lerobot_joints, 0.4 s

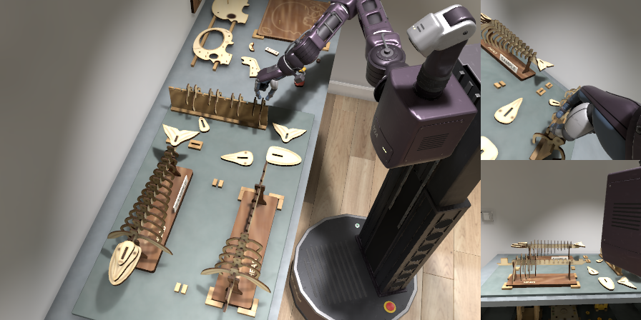R joints 81 105 -100 143 36 -51 80, 351 -329 202, 14 14 -98, 94 -33 9, 5, tips 13 27 105, 13 52 105, 6 37 62, -8 34 56, -18 33 50. Torso joints 738. Base. Camera 637 659 1289, -12 -57 -81, -98 21 0
{"j1.pos": 80.5, "j2.pos": 104.9, "j3.pos": -99.8, "j4.pos": 142.5, "j5.pos": 36.4, "j6.pos": -51.3, "j7.pos": 80.0, "grip.pos": 6, "thumb_x.pos": 12.6, "thumb_y.pos": 27.1, "thumb_z.pos": 104.7, "index_x.pos": 13.2, "index_y.pos": 51.7, "index_z.pos": 105.1, "middle_x.pos": 5.7, "middle_y.pos": 36.7, "middle_z.pos": 61.9, "ring_x.pos": -8.4, "ring_y.pos": 33.7, "ring_z.pos": 55.5, "little_x.pos": -18.1, "little_y.pos": 32.9, "little_z.pos": 49.8, "t1.pos": 738.0, "forward.pos": 0.0, "left.pos": 0.0, "turn_left.pos": 0.0}

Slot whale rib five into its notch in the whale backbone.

{"j1.pos": 82.0, "j2.pos": 106.2, "j3.pos": -108.5, "j4.pos": 139.8, "j5.pos": 26.4, "j6.pos": -52.4, "j7.pos": 90.8, "grip.pos": 5, "thumb_x.pos": 12.8, "thumb_y.pos": 27.1, "thumb_z.pos": 104.7, "index_x.pos": 13.8, "index_y.pos": 51.0, "index_z.pos": 105.1, "middle_x.pos": 5.7, "middle_y.pos": 36.8, "middle_z.pos": 62.0, "ring_x.pos": -8.4, "ring_y.pos": 33.7, "ring_z.pos": 55.3, "little_x.pos": -17.6, "little_y.pos": 32.7, "little_z.pos": 49.5, "t1.pos": 737.0, "forward.pos": 0.0, "left.pos": 0.2, "turn_left.pos": 0.0}
